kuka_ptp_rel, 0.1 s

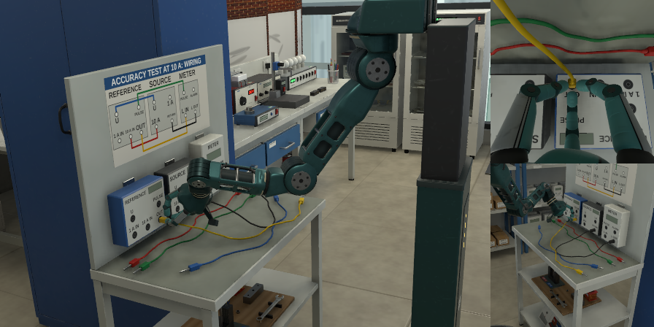R joints -32 29 75 -44 -100 -19, 626 172 887, 78 -4 -63, 36 85 39, 13, tips 0 -16 151, 14 8 151, -10 6 150. Torso joints 676. Base. Camera -275 1485 1535, 42 -86 -30, -90 -43 -5

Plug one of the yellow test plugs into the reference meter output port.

PTP_REL {A1 0.51, A2 -1.41, A3 6.09, A4 0.76, A5 -1.49, A6 -6.47}
GRIP(21.0)
SET_thumb({thumb_x 0.0, thumb_y -1.5, thumb_z 1.4})
SET_index({index_x 3.1, index_y 1.1, index_z 1.5})
SET_middle({middle_x -6.4, middle_y 2.8, middle_z 0.7})
